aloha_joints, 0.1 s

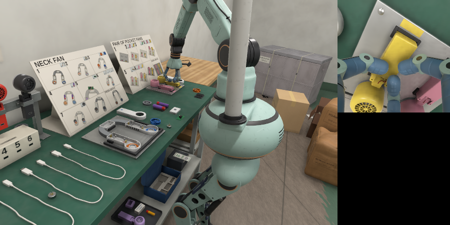R joints 38 45 93 7 36 -137, 413 -341 837, 0 -1 -100, -8 100 -1, 14, tips 0 -16 132, 13 7 132, -13 7 132. Torso joints 289. Base. Camera -227 934 1315, 41 -80 -44, -87 -49 8
[0.660, 0.790, 1.617, 0.119, 0.634, -2.400, 0.10, 0.000, -0.016, 0.132, 0.013, 0.007, 0.132, -0.013, 0.007, 0.132, 0.289, 0.000, 0.000, 0.000]

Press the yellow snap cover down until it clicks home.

[0.660, 0.800, 1.612, 0.119, 0.629, -2.401, 0.08, 0.000, -0.015, 0.132, 0.011, 0.007, 0.131, -0.011, 0.006, 0.131, 0.289, 0.000, 0.000, 0.000]
